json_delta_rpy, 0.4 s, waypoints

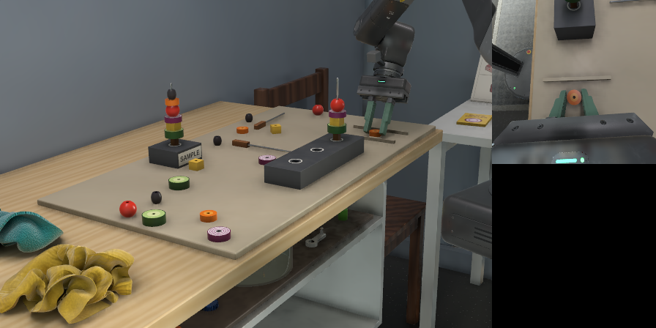R 533 -110 29, -17 47 -87, 94 34 0, 28. Base. Camera -524 1080 461, 75 -58 -31, -62 -79 -3

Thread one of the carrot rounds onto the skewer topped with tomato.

{"arm": {"position": {"x": -1.7, "y": 5.9, "z": 28.0}, "rotation": {"roll": 0.0, "pitch": 0.1, "yaw": -0.5}, "grip": 0.24}, "base": {"forward": -0.1, "left": 0.2, "turn_left": 0.0}}
